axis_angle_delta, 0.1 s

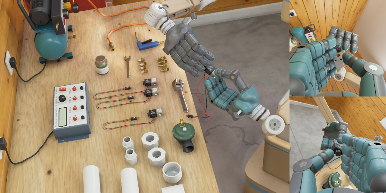R 551 -260 1207, 13 89 -43, 82 14 55, 18, tips 0 -23 180, 43 21 184, 14 21 184, -14 21 184, -43 21 184. L 564 -192 1171, -3 -90 43, -24 42 87, 12, tips 0 24 179, 43 -14 183, 14 -14 183, -14 -14 183, -43 -14 183. Camera 1690 514 2359, -52 -51 -69, -61 78 -11

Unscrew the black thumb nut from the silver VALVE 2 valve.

right position: 0.0 0.1 0.0; rotation: 0.33 -0.84 0.43 0.4; gripper: 1.8; thumb: 0.0 -0.1 0.0; index: 0.0 0.0 0.0; middle: 0.0 0.0 0.0; ring: 0.0 0.0 0.0; little: 0.0 0.0 0.0
left position: 0.0 -0.1 0.1; rotation: -0.98 0.21 -0.02 0.1; gripper: 0.0; thumb: 0.0 -3.0 -1.4; index: 0.0 1.4 -0.5; middle: 0.0 1.5 -0.7; ring: 0.0 1.9 -0.9; little: 0.0 1.4 -0.6
